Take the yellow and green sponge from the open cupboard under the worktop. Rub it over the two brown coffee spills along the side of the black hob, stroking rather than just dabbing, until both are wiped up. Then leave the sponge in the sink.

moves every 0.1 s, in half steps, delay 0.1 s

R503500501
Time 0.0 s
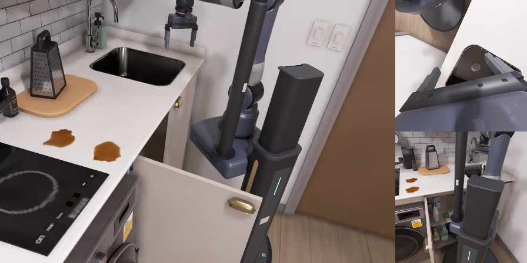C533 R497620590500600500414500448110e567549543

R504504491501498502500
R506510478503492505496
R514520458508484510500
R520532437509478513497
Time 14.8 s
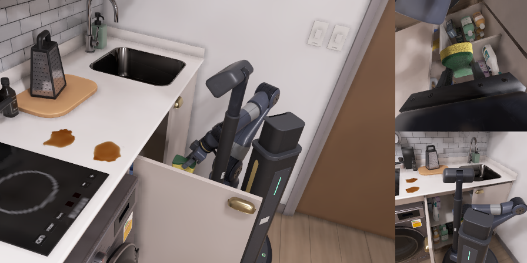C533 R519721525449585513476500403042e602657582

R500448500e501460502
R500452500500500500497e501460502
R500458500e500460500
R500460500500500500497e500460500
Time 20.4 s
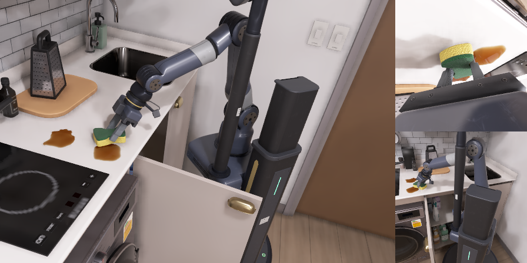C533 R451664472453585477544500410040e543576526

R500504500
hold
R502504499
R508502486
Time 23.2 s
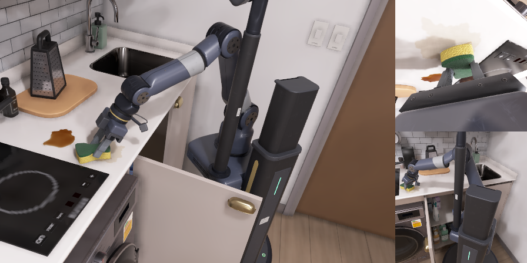C533 R439664452453585477544500410040e530585514

R415502540
R431502533
R447502529
R461502537
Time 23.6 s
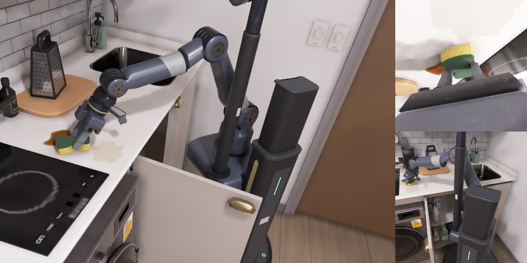C533 R424664458453585476544500410040e521590514

R471502550
R469502572
R464502584
R467502577
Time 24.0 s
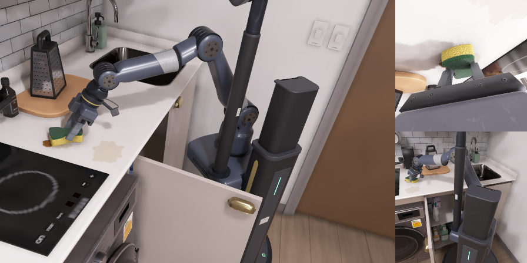C533 R416663471453585476544500410040e518590519

R475504557502502499500
R486504512
R493502467
R496502434
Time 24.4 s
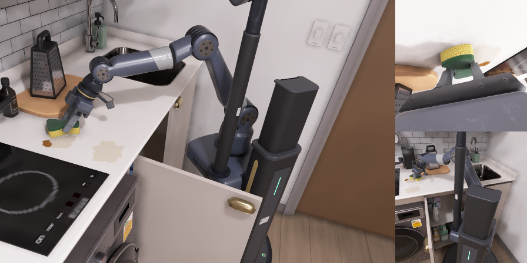C533 R412663475453585477544500410040e515592520

R495502416
R496502422
R496502443
R491502487
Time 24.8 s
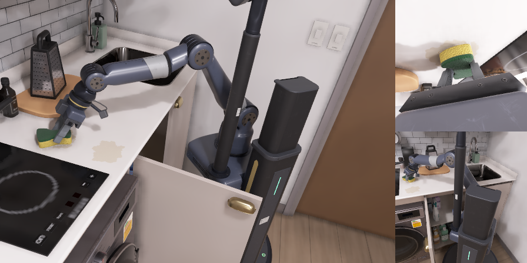C533 R410663460452585478543501410040e512598512

R482502530
R471502564
R466502578
R470502574
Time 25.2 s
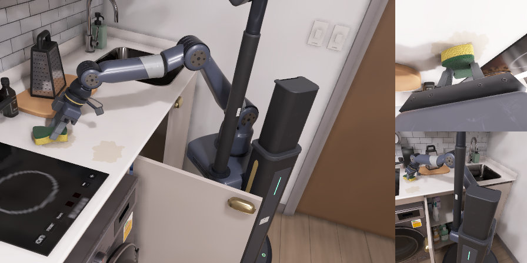C533 R404663470453585477544500410040e509598517

R479500562
R506482556
R532462558
R553448567500502500500
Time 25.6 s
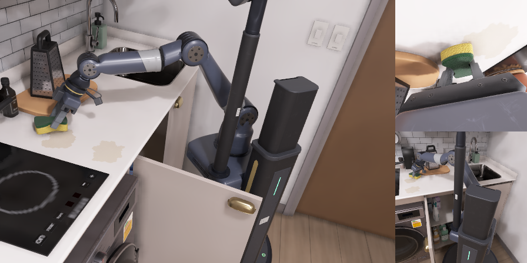C533 R405660482453585477544500410040e512594523

R562454575502506499500
R568470581502512499500
R567486584500516500500
R569492588500518500500
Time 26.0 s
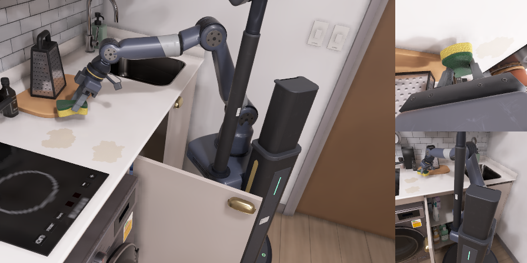C533 R418653499451585481536500407040e527582531

R572494588500518500500
R572496588500518500500
R569496588501518497500
R568496586501516497500
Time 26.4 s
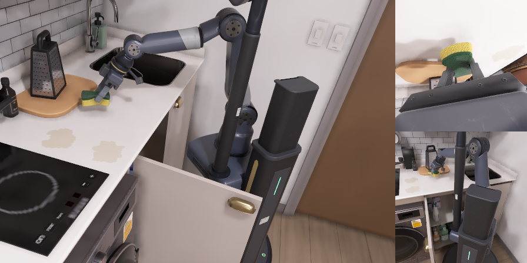C533 R433652519449585487524500403040e543575538

R565496581500516500500
R550496562500514500500
R530496538502508499500
R515498519502504499500
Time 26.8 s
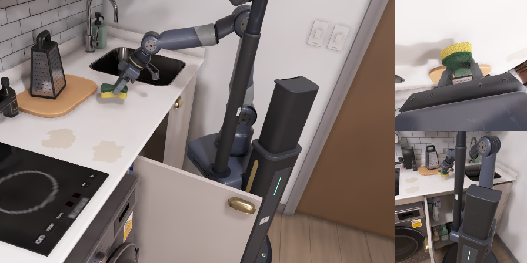C533 R444652532448585492515500401040e554573541

hold
hold
hold
R503500519500502500500
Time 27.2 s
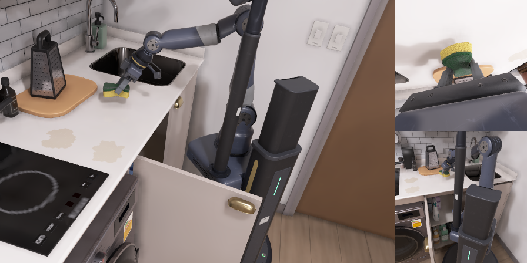C533 R444651533448585493514500401040e554572541

R504500541500504500500
R507500571500508500500
R509502595500510500500
R510504609500512500500
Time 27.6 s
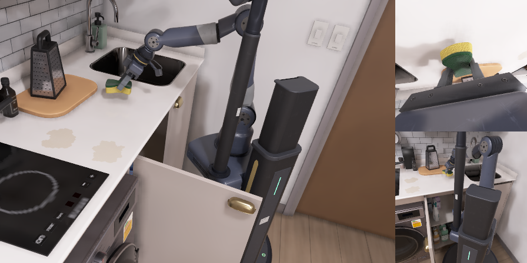C533 R445652550448585496508500400040e555572543

R510504613500514500500
R511502615500514500500
R512502612500514500500
R510502613502514499500
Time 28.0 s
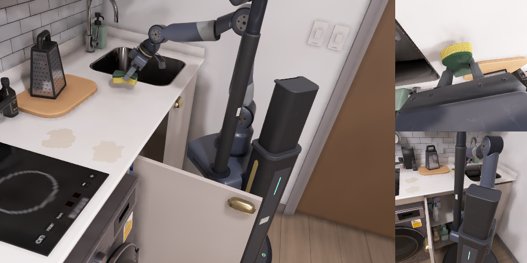C533 R447653575448585501497499400040e553573547

R509502612502512499500
R510502613500512500500
R510502613501514502500
R510502613503514501500
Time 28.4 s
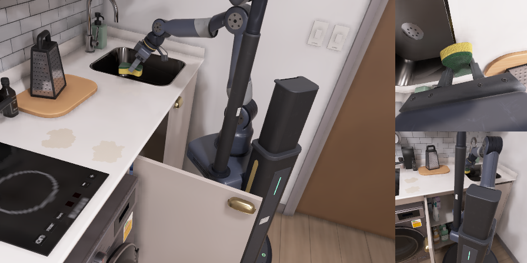C533 R448654600448585506488500401040e548575554

R510504613502514499500
R510514609500512500500
R508528605500512500500
R505550593500510500500
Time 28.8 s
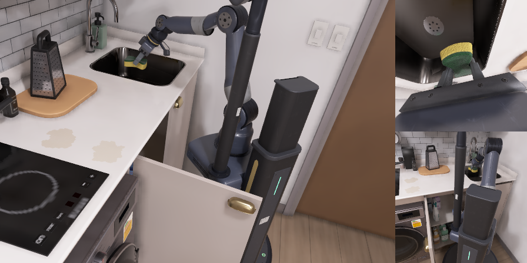C533 R450657621449585510480499402040e542578564

R501572577503508501500
R499590556503506501500
R497600536
R495604523
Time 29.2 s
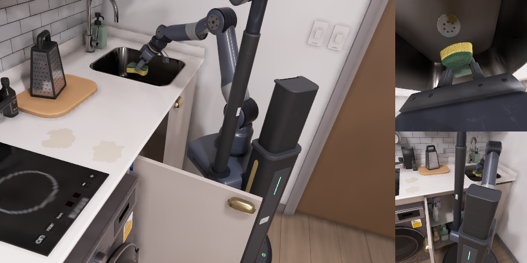C533 R449679635449585513476500403040e533586576

R495606516
R496602514
R497590511
R499566507
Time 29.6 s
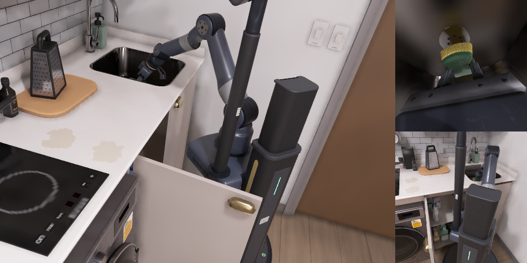C533 R447698638449585513476500403040e525595585

R501542502500500500540
R502518499500500500540
R504504498500500500540
R502500499500500500532
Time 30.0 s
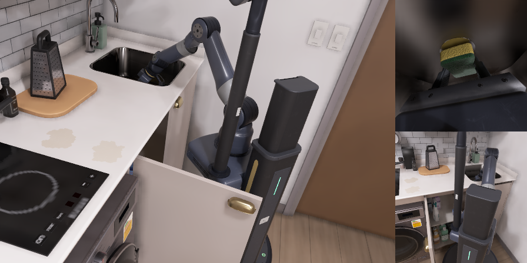C533 R447704638449585513476500403065e523598587

R502498499
hold
hold
hold
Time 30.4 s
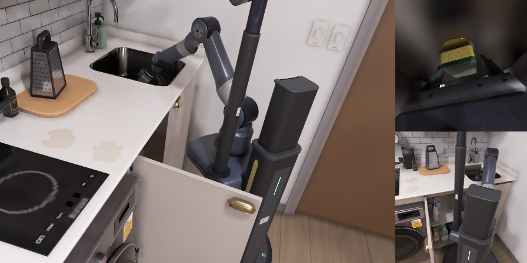C533 R447705638449585513476500403088e523598587

hold
hold
hold
hold
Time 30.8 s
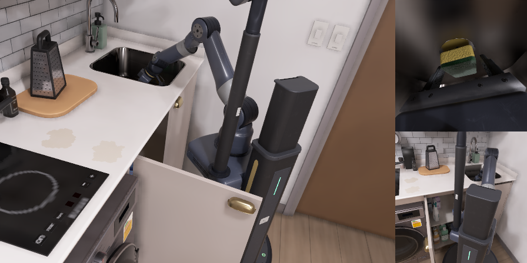C533 R447704638449585513476500403088e523598587

R502496499
hold
hold
hold
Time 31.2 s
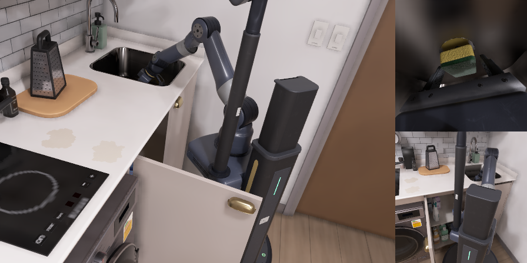C533 R447704638449585513476500403088e523598587

R504484498
R505464497500500500505
R506436499
R508412498500500500507
